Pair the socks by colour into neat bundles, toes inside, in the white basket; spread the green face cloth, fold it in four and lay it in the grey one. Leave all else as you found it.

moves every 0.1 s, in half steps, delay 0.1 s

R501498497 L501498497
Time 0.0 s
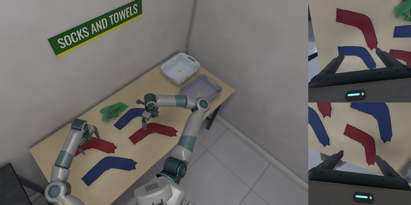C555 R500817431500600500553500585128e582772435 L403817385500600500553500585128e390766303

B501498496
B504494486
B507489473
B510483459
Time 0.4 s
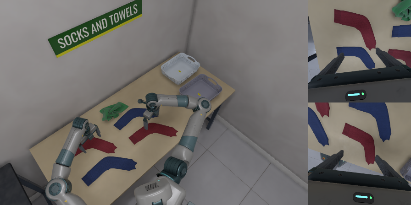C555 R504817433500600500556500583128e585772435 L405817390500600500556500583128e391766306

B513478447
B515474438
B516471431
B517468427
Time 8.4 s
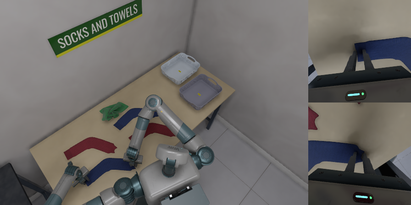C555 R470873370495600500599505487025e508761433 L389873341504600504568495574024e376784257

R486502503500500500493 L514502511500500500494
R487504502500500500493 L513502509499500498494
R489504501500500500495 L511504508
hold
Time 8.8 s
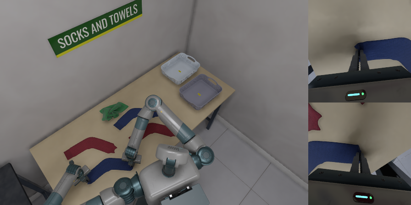C555 R467873371495600500599505487006e507761433 L391873343504600504568494573006e374785259

L505502502500500500500
R500502500 L504502500500500500490
R502496499 L503496501
R503470501501500497500 L502470499496500502500
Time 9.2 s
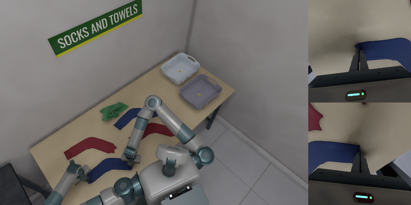C555 R467873371495600500599505487003e507761433 L391873344504600504568494573004e374785260

R504440500499500494500 L500438500496500504500
R505416502498500492500 L500416500495500507500
R506412499498500492500 L501412497495500507500
R506436499499500494500 L503436496
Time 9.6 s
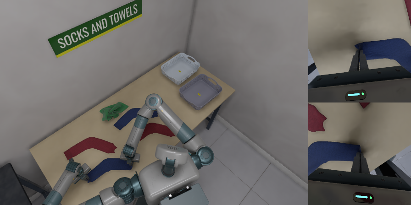C555 R466866371497600500599503487003e509757433 L391866344503600502568497574004e374785260

R504462498 L501462497
hold
L500494500498500501500
R502498499
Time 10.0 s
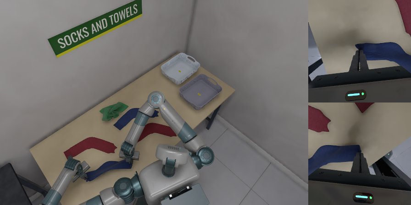C555 R467858371500600500599500487003e511752433 L391859344501600500568499574004e374784260

hold
hold
R507476519e518482509 L510474520
R513450543 L517450543
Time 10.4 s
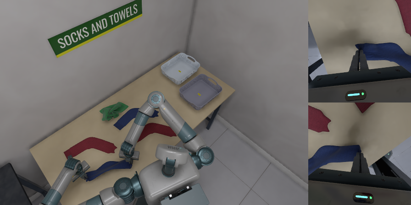C555 R467858371500600500599500487003e511752433 L391858344501600500568500574004e374784261

R519420573500498500500 L524420575
R525408599 L532406600
R530412622 L537412623
R533428638502498499500 L542428638501498502500
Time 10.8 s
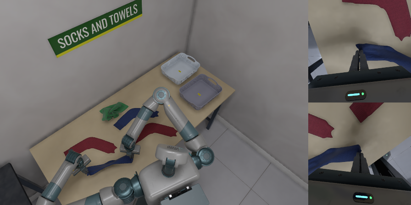C555 R469849380499600500599501487003e521746438 L393849353501600500568500574004e369785272

R537454649e618490557 L543454648e468494682
R540474656504498500500 L546474654504498503500e480490678
R540490661504498500500 L545488656
R541496663505498502500 L543496657
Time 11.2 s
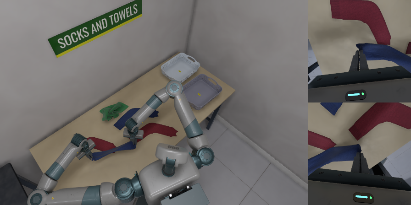C555 R474840403500600500599500488003e541744448 L400840376500600500567500574004e363785301

R541500663505498502500 L543500657505498502500
R542502665 L543502657
R539502664505498502500e586528529 L543502657506498504500
R539502664e576526522 L543502657
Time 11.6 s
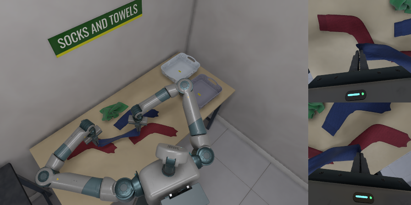C555 R480839429499600502599502489003e558748455 L406840401499600502566499575004e364785327

R539502664507498501500 L544502659506500504500e549498648
R541502663 L543502657e556498644
R542500665507498501500e534518510 L542502660506498504500e565496638
R542502665e543540514 L541502658
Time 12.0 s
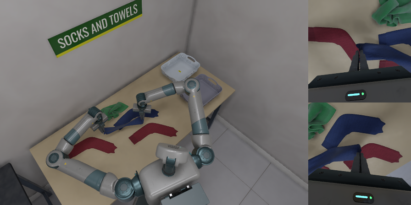C555 R485840455498600504600502490003e569751459 L412840426498600503566499575004e371785351

R540500665505498502500e531542513 L541502658506498504500
R541502663505498502500e521546514 L541504658
R544512659505498502500e513542512 L545514652506500504500
R547528642505498502500 L548530637
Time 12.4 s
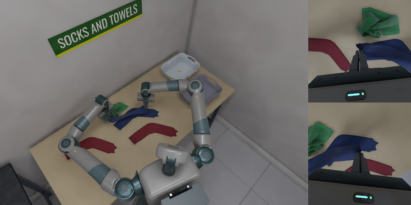C555 R492841481498600505600503492003e575757461 L419841451497600505565498576004e383784372

R553562592 L553564588505498502500
R555594535 L554596531503498501500
R554604478499500498500 L548604476499500498500
R546594444494500496500 L542596441494500496500
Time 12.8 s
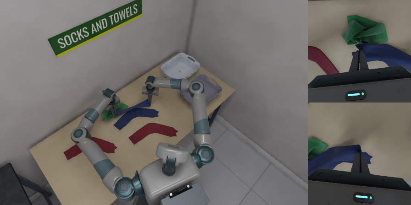C555 R501851499497600507600504492003e581766463 L428852468496600506565498576004e395791386

R540578428490500494500 L536580424490500494500
R536568424488500495500 L532570421488500495500
R532560430491500496500e517526503 L528560430491500496500
R527550442492500497527e514520502 L521550440494500496526
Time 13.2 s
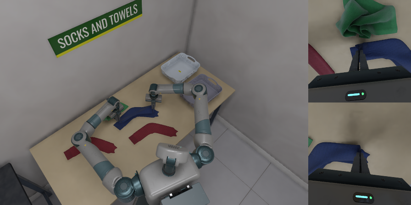C555 R506863490499600503600501492003e585770463 L433863459498600503565499576004e393796383

R524532459 L511532454
R524510477498500501528 L499512467499500498519
R518482491499500507500 L491482482504500496500
R512458501500500513503 L489458492509500491500
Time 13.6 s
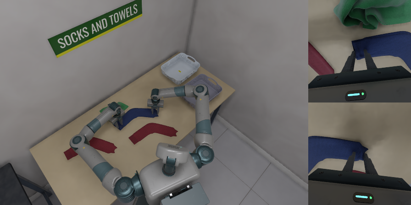C555 R510869483500600500600500492033e588772463 L436870451500600500565500576034e390800379

R507444505500500518500 L490444498513500489500
R504444504502500517500 L492444502513500489500
R502458504502500513500 L496458500509500491500
R501476502 L498474501506500495503
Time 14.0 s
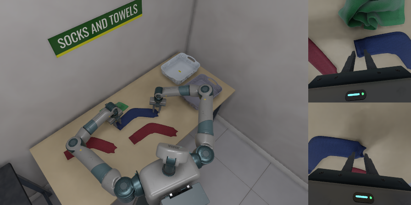C555 R512862483492600501599508492036e596770462 L434863450504600506565493576034e386798374

hold
hold
hold
hold
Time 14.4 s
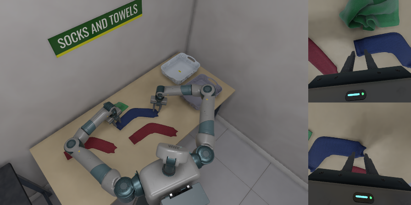C555 R512860484489599501599511492036e599770462 L434860450507599508565489576037e384797373

hold
hold
hold
hold
R498498496 L498500496
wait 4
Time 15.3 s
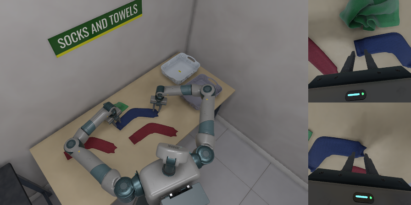C555 R512860484489599501599511492036e599770462 L433860450507599508565489576037e384797372

R496522500500498500507 L497520499
R491544504499496498509 L495544498499502498500
R489560505499494498500 L495560498
R489560505 L495560498
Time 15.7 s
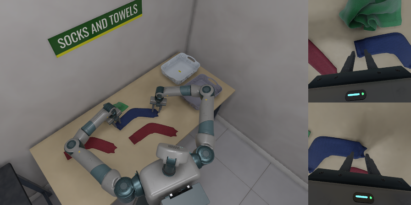C555 R511864484490599501599510493045e598771462 L433864450507599508565489575037e384799372

R494554501e479528506 L497552499
R497544499 L501542497
R496528497 L504528500
R495514498500500500492 L505514502501500502495
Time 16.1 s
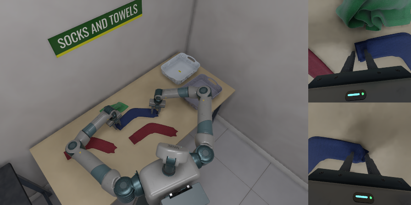C555 R510872485490599500599510495045e594776463 L433873450507599508565489575037e385804371

R490508498 L507508505
R488508499500500500490 L508508507500500500493
R487508500 L510508511
R488506499498500501490 L509508509499500498492
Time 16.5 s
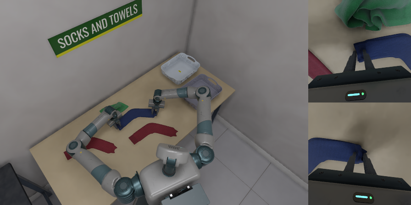C555 R508873485490600501599510495028e592777463 L433873451507599508565490575025e385804372

R487506500498500501490 L510508511
R488506499498500501493 L508508507500500500495
R487508497 L510508506
R487508497500500500494 L507510505500500500494
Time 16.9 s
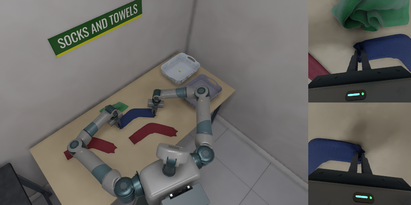C555 R506873485490599500599510495012e591777464 L434873453507599508565489575013e386804374

R487508497500500500494 L507510505500500500494
R490508498 L507510505
hold
hold
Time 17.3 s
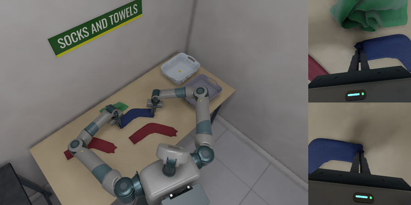C555 R505873485490599501599510495005e589777464 L435873454507599508565489575007e387804375

R499506498500500500490 L504508500
R497500499 L504506500
R486478498499500494500 L504498500504500496500
R467450496498498487500 L504490500511500490500
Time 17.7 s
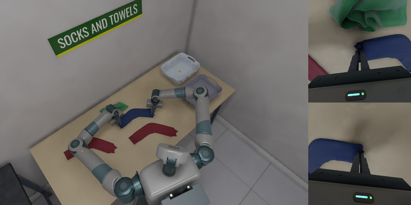C555 R504873485490599501599510495004e589777464 L435873454507599508565489575007e388804375

R437420496500492478500 L504478503520500481500
R411404491502486468500 L503466501525500479500
R385418488503476461500 L503462501525500479500
R369450489503470456500 L503466501522500482500
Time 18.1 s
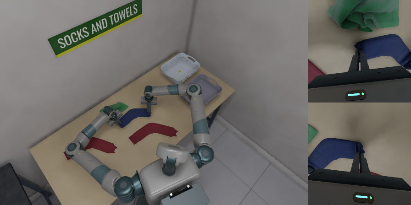C555 R494862485502600500600498499004e576772464 L436870455516597518563476574006e384806370

R374492489503474461500 L503478501513500487500
R388526491504482467500
R411544491504490473500
R429548493505496479520
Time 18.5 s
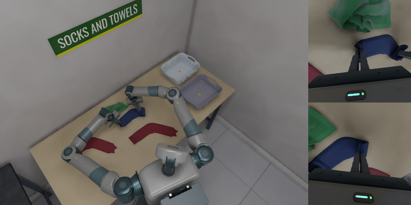C555 R475860484523597502597477512004e542772457 L436867455523594525561466571006e380807364

R444532495504498487500
R453510495
R460476496503500501500
R470448495501500506500
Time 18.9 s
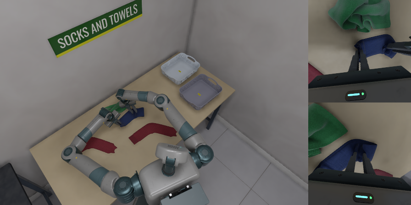C555 R465865483531595503594469513024e522781448 L436867455523594525561466571006e380807364

R502430499498500519500e540446522
R536422504496500529500
R572424511496500533512
R606434514496500531500
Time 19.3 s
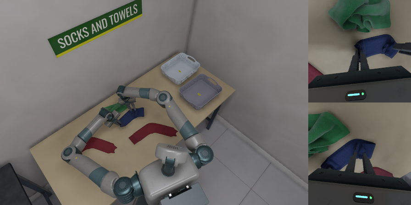C555 R465855483522598503597478513025e526774450 L436867455523594525561466571006e380807364

R630446518496500527509
R642458520494500523500
R640464520495500521505
R623470517496500518500
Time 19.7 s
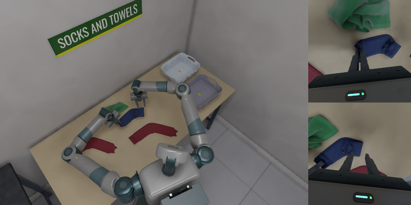C555 R484847486507600502599493514050e556764460 L436867455523594525561466571006e380807364

R594478513497500513500
R557486507
hold
hold
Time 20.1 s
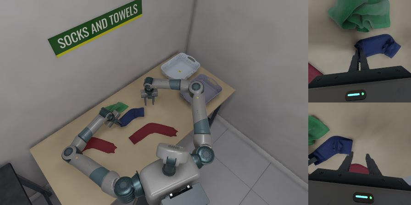C555 R498843489500600500599500514050e577762462 L437867455523594525561466571006e380807363

hold
hold
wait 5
R534496510e522498500 L515476513494506510500
R567492522e551498499 L530454529487512518500
